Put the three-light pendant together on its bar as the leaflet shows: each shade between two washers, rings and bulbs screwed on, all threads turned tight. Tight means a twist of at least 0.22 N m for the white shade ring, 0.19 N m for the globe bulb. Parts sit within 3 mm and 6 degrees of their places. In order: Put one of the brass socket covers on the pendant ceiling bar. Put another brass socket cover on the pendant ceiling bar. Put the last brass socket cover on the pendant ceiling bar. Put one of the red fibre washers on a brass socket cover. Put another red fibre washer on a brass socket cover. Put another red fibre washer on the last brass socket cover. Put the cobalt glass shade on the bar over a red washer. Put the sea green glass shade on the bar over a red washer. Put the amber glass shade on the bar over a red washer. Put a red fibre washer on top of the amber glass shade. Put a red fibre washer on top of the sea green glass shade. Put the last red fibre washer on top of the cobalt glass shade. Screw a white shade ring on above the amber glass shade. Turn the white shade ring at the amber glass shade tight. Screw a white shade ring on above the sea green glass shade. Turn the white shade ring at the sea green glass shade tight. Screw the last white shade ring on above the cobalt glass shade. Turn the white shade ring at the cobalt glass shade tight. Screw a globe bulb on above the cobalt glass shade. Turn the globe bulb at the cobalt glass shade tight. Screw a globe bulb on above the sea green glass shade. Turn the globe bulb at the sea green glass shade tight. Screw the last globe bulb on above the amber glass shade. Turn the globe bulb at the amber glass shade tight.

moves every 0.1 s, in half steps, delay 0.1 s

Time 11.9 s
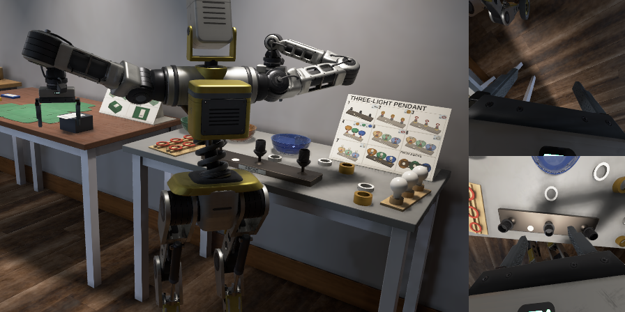C518 R539583692499600500597501475080e604549666 L357603630500600500405500470110e375532562

R594558492500522498500e522612420
R593556490500520498500e516584405
R595556486498520498500e510558396
R595556484498522498500e505538389
R593556484500522498500e498516391
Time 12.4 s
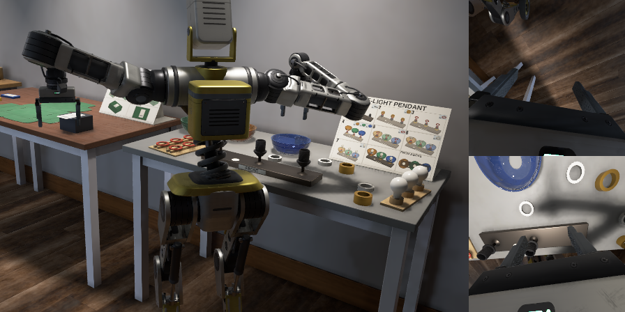C518 R567601689499600500589501454080e610576643 L357603630500600500405500470110e375532562

R593556484500522498500e496492396
R594556482500520498500e494470404
R594556482500520498500e492460418
R595556484502522498500e489464438
R593556484502522498500e489480456
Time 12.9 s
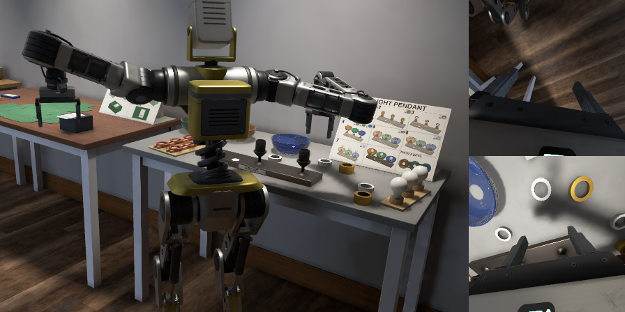C518 R592616684500600500578500437080e608573616 L357603630500600500405500470110e375532562

R594556482500522500500e489502466
R592556484500520500500e491510478
R585554485500520498500e494510487
R567542488500516498500
R546528493500510498500
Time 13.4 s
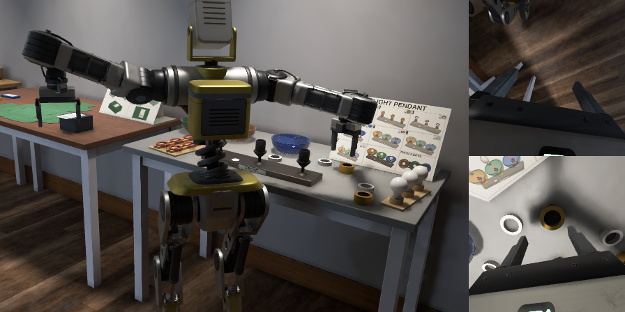C518 R616631679500600500564500423080e606572608 L357603630500600500405500470110e375532562

R523514497
R506504499500502500500
hold
hold
hold
R500516502
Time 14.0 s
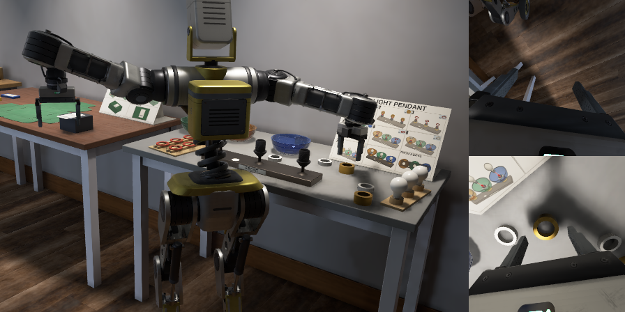C518 R620634678500600500561500421080e606572608 L357603630500600500405500470110e375532562

R498534502
R498542502e499512504
R500542500e498516502
R500536500
R500528500
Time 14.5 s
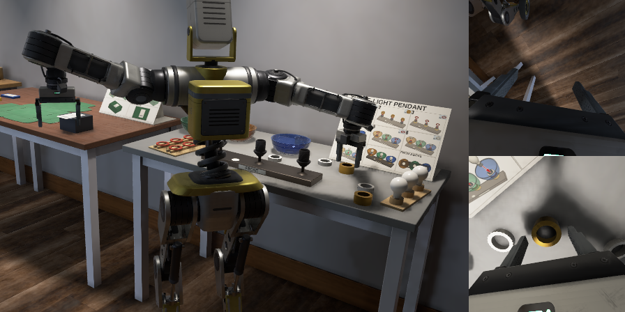C518 R620642679500600500561500421080e606574609 L357603630500600500405500470110e375532562

R500514500
R500504500
hold
R500500500500500500471
hold
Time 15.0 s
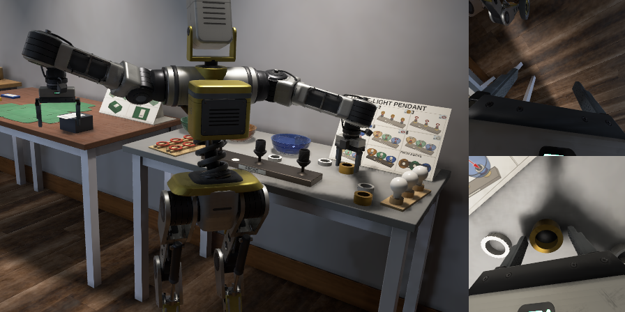C518 R620646679500600500561500421080e606575610 L357603630500600500405500470110e375532562

hold
hold
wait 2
R489478504500500500490
R474458508
R445454518e502496502
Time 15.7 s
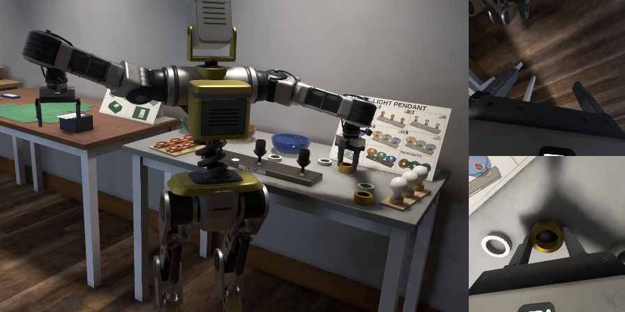C518 R620646678500600500561500421059e606574610 L357603630500600500405500470110e375532562

R419460528e506500515
R406464534e510498528
R402470532e513496536
R402470532e513496547
R402472532e514498557
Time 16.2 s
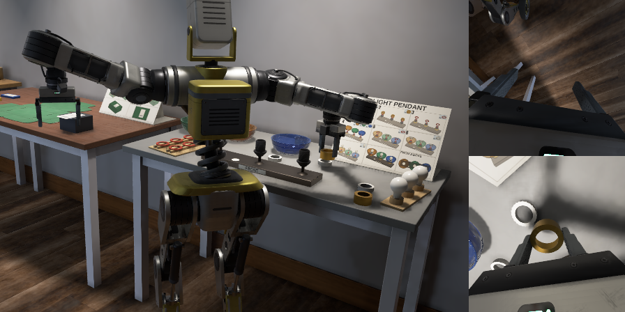C518 R598634686501600500561500421059e608573615 L357603630500600500405500470110e375532562

R400472531e514494565
R401472527e511490576
R401470525
R399470523
R398472521
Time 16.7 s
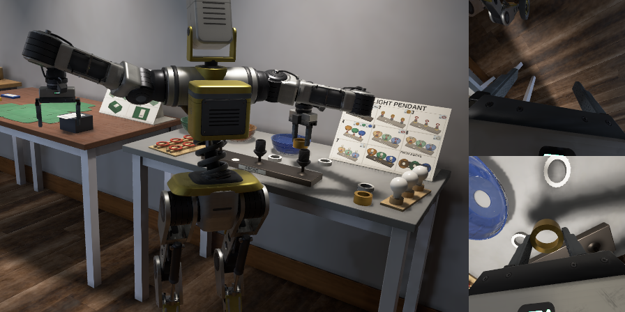C518 R572626694501600500561499421059e611570634 L357603630500600500405500470110e375532562

R398472519
R398470517
R399470513
R397470511
R398472509e440446604
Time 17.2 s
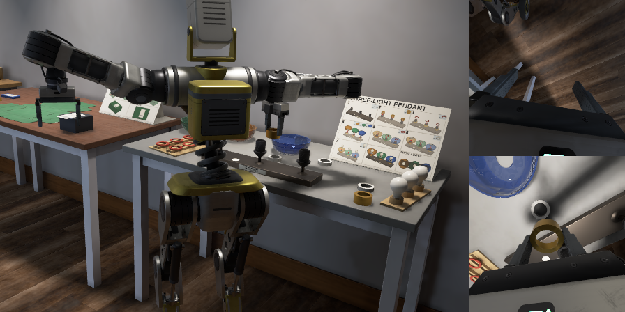C518 R544618699501600500561499421059e606560663 L357603630500600500405500470110e375532562

R398472509e433446597
R398470507e420448589
R394474502e413458582
R396476502e408462571
R396486502
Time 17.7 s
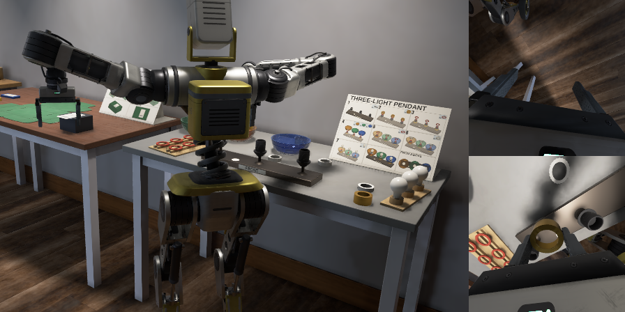C518 R516610701501600500561499421059e586547689 L357603630500600500405500470110e375532562

R402496503
R431512502
R464522501
R488518500
R496506501
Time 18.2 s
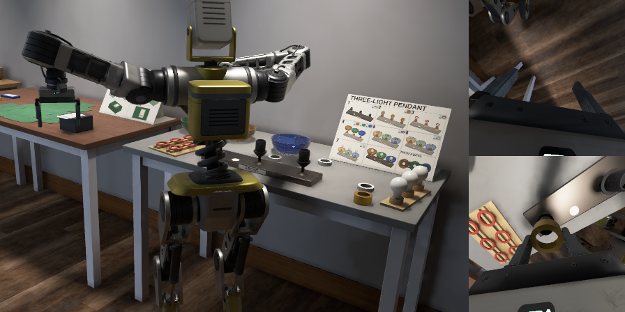C518 R495611701500600499561499421059e566543702 L357603630500600500405500470110e375532562

hold
hold
R502520500
R502540500
R500550500
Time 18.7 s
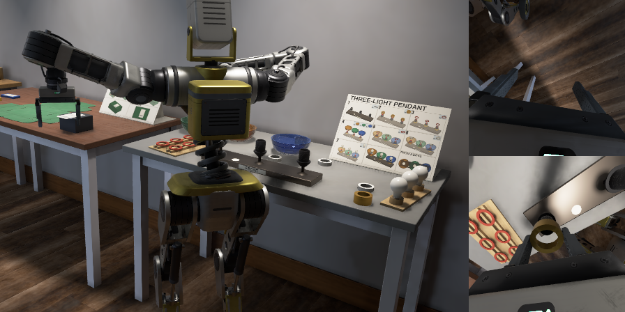C518 R494613701500600500561500421059e565544702 L357603630500600500405500470110e375532562

R500550500e491516507
R500542500
R500534500
R500534500
R500538502
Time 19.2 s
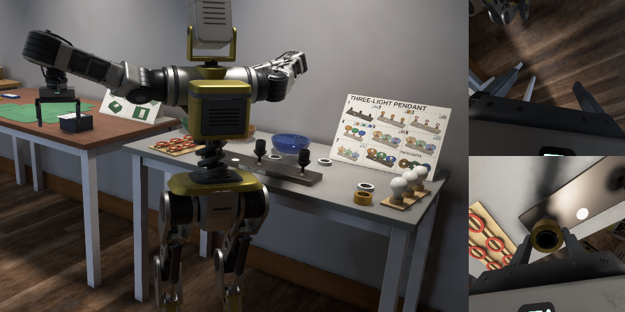C518 R494625701500600500561500421059e563549704 L357603630500600500405500470110e375532562

R500538502
R500530500
R500516500
hold
hold
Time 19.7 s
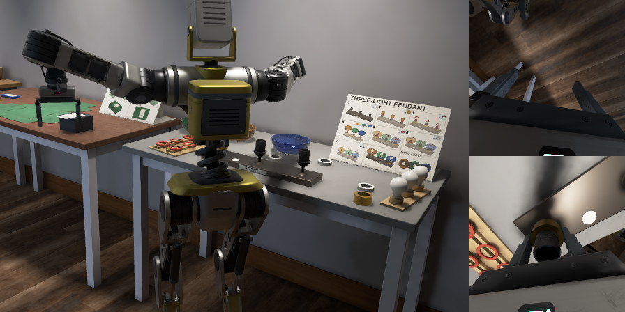C518 R494634701500600500561500421059e562554705 L357603630500600500405500470110e375532562

hold
R500500500500500500516
hold
hold
hold
R500486500
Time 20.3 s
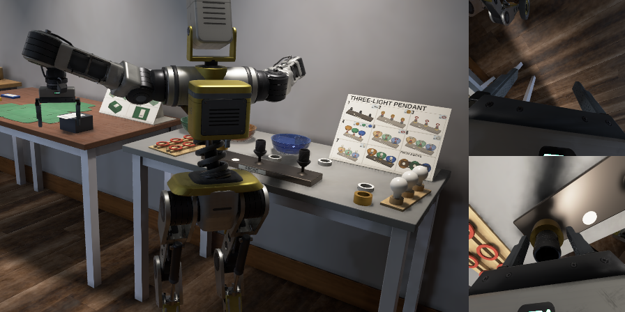C518 R494634701500600500561500421075e562554705 L357603630500600500405500470110e375532562

R500460500
R504434501500500500505
R509416505
R527428522502498498500
R556464545e553484472
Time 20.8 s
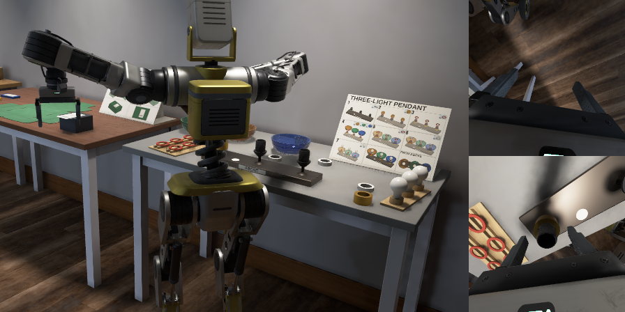C518 R495621702500600500561500421080e565548703 L357603630500600500405500470110e375532562

R580492561501498496500
R587504566501496496500
R585508566503496496500
R585510566503496496500
R583510567503498496500
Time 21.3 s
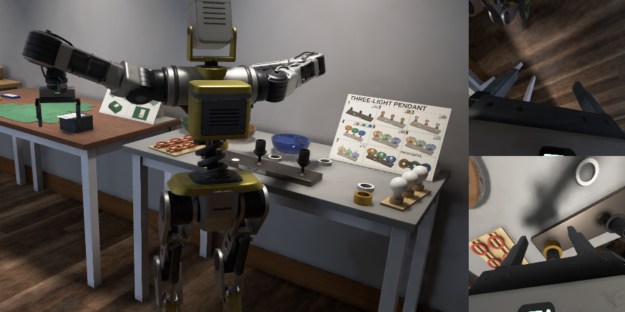C518 R515617717502600502563500423080e581549694 L357603630500600500405500470110e375532562

R583510567503498496500e534510473
R585510566505496497500e528508476
R585510566505496497500e521506481
R583512565
R583510567503498496500
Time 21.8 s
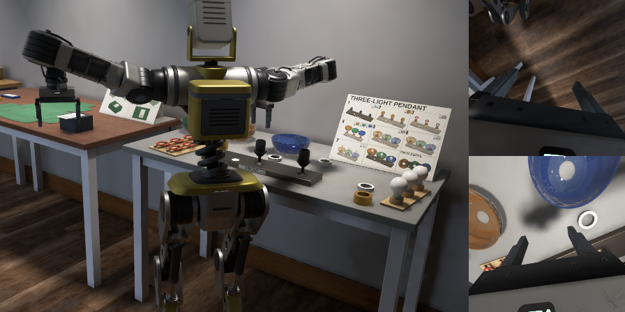C518 R538620735505600504566500425080e590552687 L357603630500600500405500470110e375532562

R583510565503496496500
R583510565503496496500
R583510565505496497500
R583510565
R583512567505496497500
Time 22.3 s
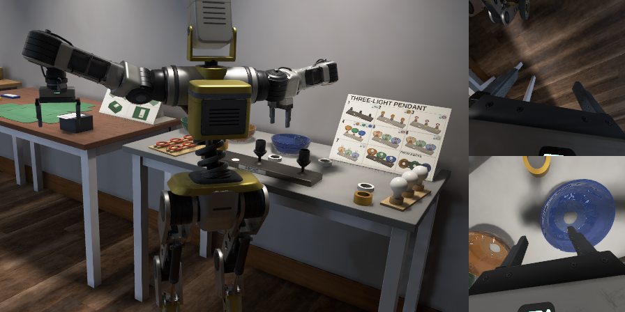C518 R561623753507600506568500427080e591554687 L357603630500600500405500470110e375532562

R581514567
R579520565503496496500e460510536
R576530562505496497500
R561534552505496497500
R536536532
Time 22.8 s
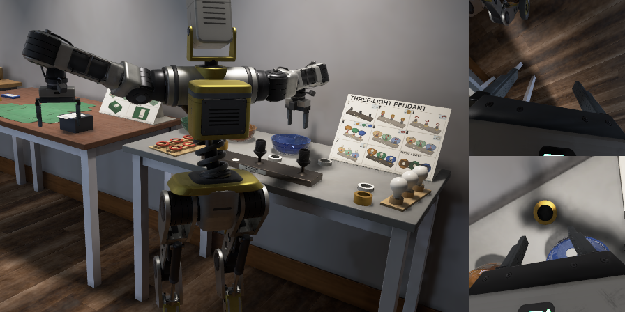C518 R583628770509599509570500429080e582558695 L357603630500600500405500470110e375532562

R514528516
R503514507502500498500
hold
hold
hold
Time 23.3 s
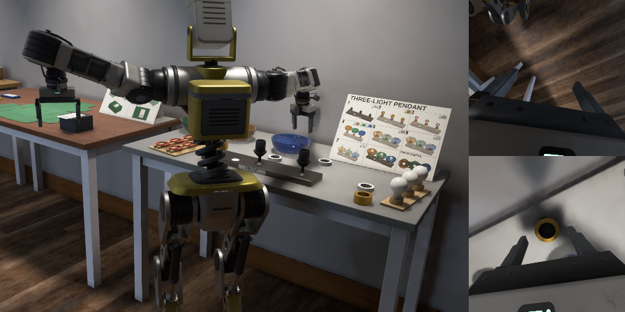C518 R588634774510599510571500430080e576563699 L357603630500600500405500470110e375532562

hold
R500518500
R500536500
R500544500
R500542500
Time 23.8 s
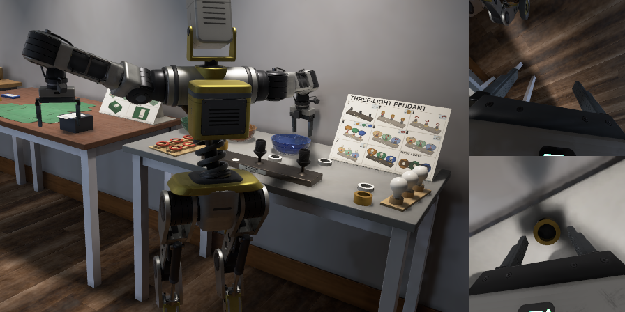C518 R588638774510599510571500430080e575565699 L357603630500600500405500470110e375532562

R500536500
R498528500
R500514500
R500504500
hold
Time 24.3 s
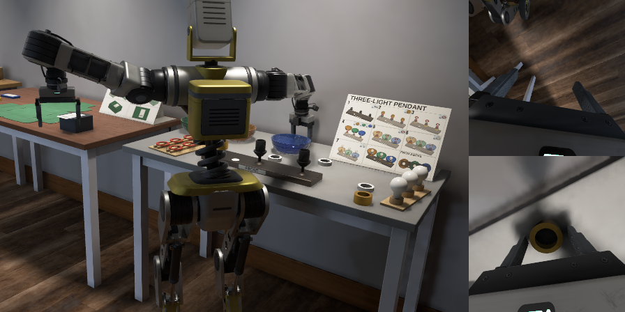C518 R588646774510599510571500430080e572570700 L357603630500600500405500470110e375532562

R500500500500500500472
hold
hold
hold
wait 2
R498472500500500500490
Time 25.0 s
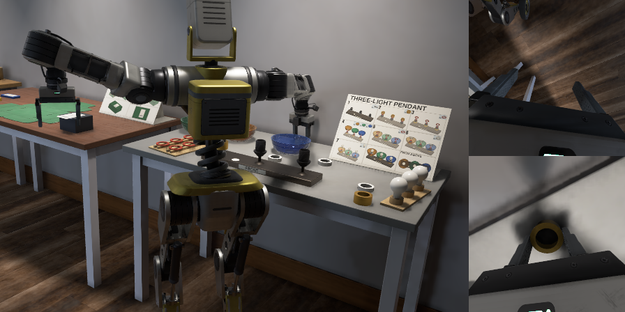C518 R588646774510599510571500430059e572570700 L357603630500600500405500470110e375532562

R494440497
R484414487
R469406475
R449416462
R431432449
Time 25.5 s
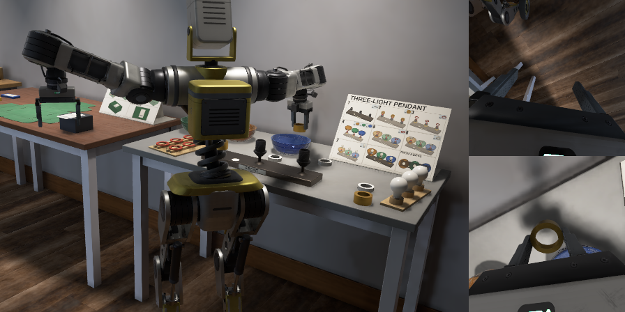C518 R583627771510599511571500430059e581559695 L357603630500600500405500470110e375532562

R420452441
R412466438e524478475
R409480436498502502500e515480482
R409486436
R409488434
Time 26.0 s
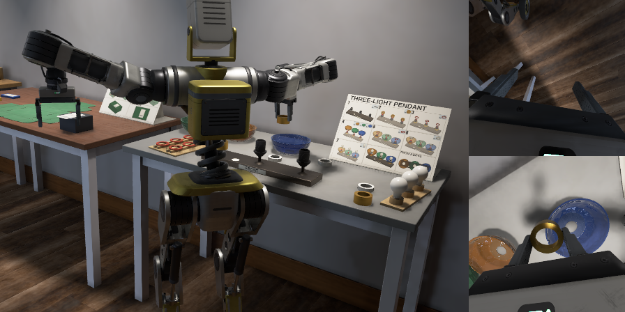C518 R560616755510599511571500429059e590552687 L357603630500600500405500470110e375532562

R407488433
R407490433
R407490435
R407490435
R407490435500502500500e464478527
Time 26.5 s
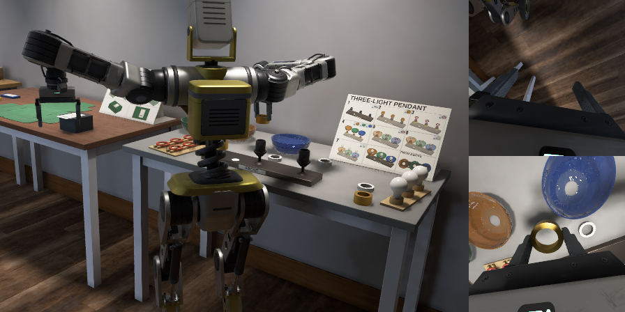C518 R536613737510599510570500429059e588550688 L357603630500600500405500470110e375532562

R409488434e459474528
R409488434e453478531
R409488436e442476534
R409490436
R409488436
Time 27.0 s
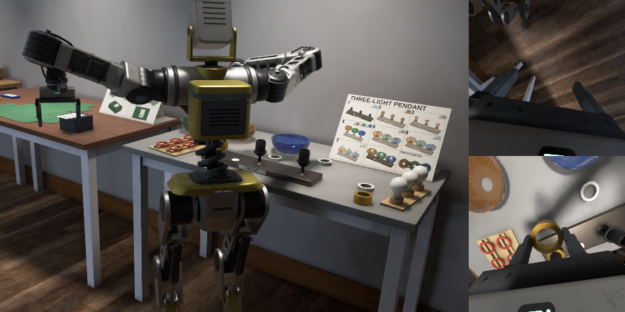C518 R511610719511599511570500428059e576543696 L357603630500600500405500470110e375532562

R409488434
R409488436
R409488436e406476520
R409488436498502502500e401478513
R409488436e400482507
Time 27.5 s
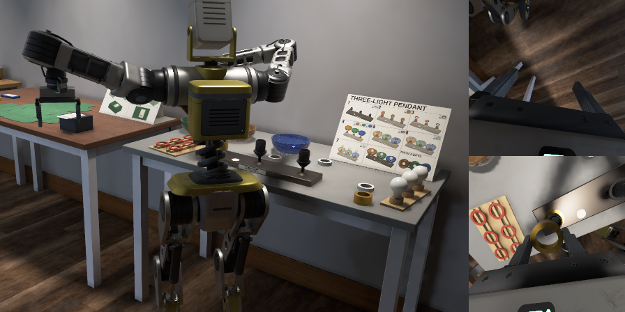C518 R486607702511599510570500428059e553538704 L357603630500600500405500470110e375532562

R411490436
R414488438
R433490451
R454494467
R478498485
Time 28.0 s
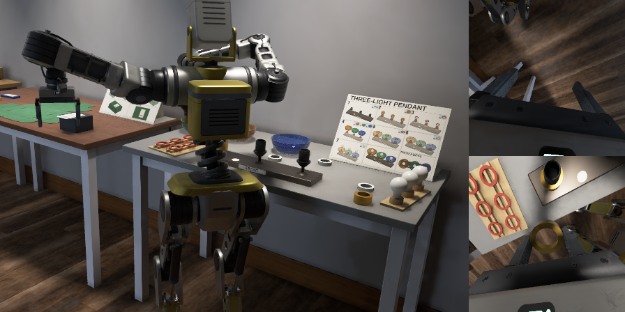C518 R466604687510599510569500428059e527534704 L357603630500600500405500470110e375532562

hold
hold
hold
hold
B500500495
B500500485
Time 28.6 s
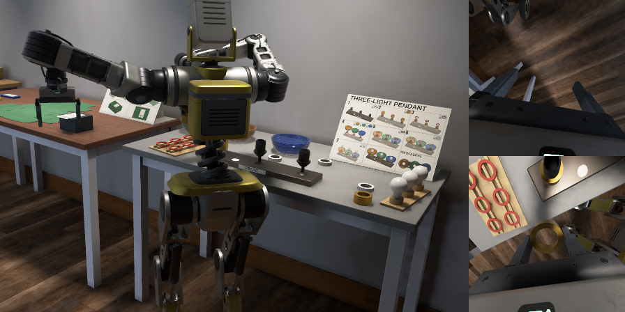C518 R463604685510599509569500428059e524534704 L357603630500600500405500470110e375532562

B500500474
B500500464
L502500502 B500500455
R502500500 B500500446
B500500439
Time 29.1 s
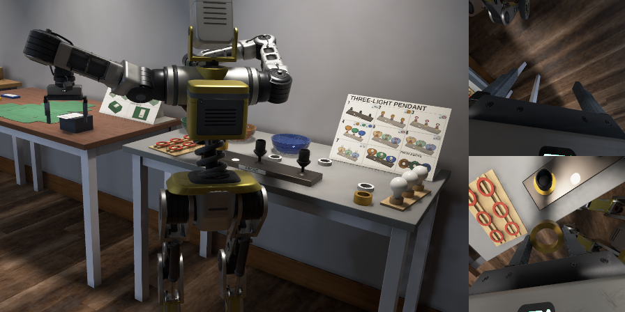C518 R472604687511599508561500421059e534534699 L361603644500600500402500480110e370532575

B500500433
L500500502 B500500427
B500500423
R500498500500502500500 B500500421
B500500421
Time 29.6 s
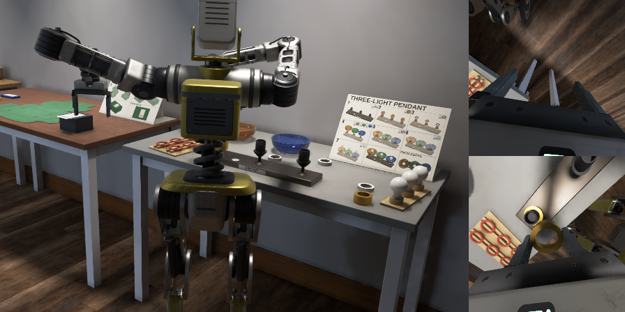C518 R493604689513599505539500408059e557534684 L375603676500600500400500506110e366532606

B500500421
B500500423
B500500427
B500500432
B500500438
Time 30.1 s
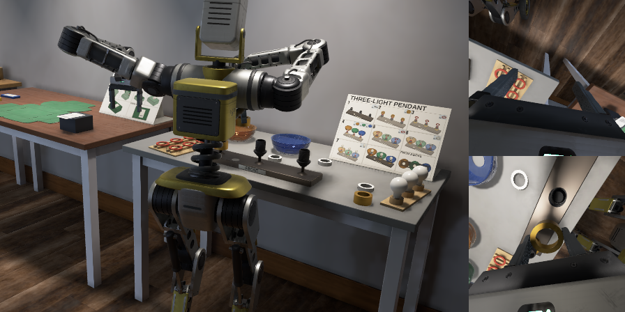C518 R517604684513599501509500400059e576534661 L400603706500600500406500535110e371532642

B500500445
B500500454
L498500498 B500500464
B500500474
B500500484
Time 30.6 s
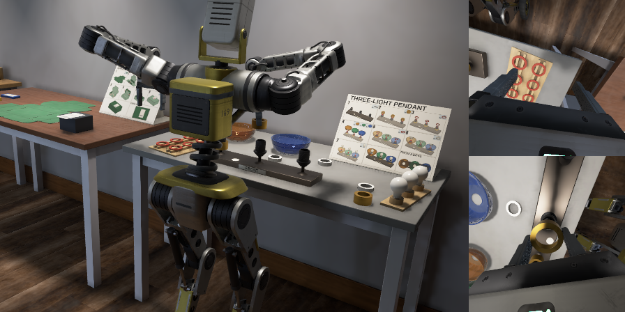C518 R531604677513599499491500400059e585534643 L420603720500600500414500551110e380532664

R498500502500498498500 L498500500 B500500493
hold
hold
hold
R500502500
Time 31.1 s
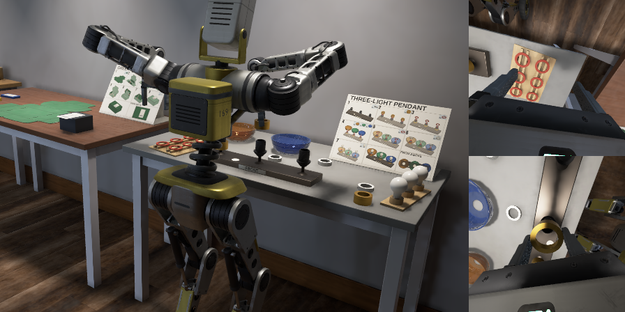C518 R533604676514599499488500401059e586534640 L424603723500600500416500555110e382532666

R500518500
R500536500
R502548500
R502552500
R500556500502500498500
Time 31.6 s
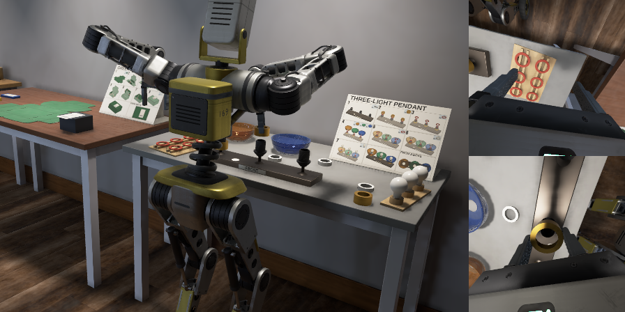C518 R534612676514599498488500401059e586537642 L424603723500600500416500555110e382532666

R500558500
R500550500
R500540500
R500538500
R502540500
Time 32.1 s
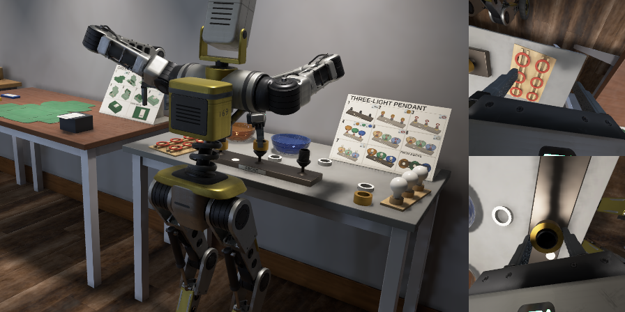C518 R533626676515599499488501401059e585545645 L424603723500600500416500555110e382532666

R502540500
R502534500
R502520500
hold
hold
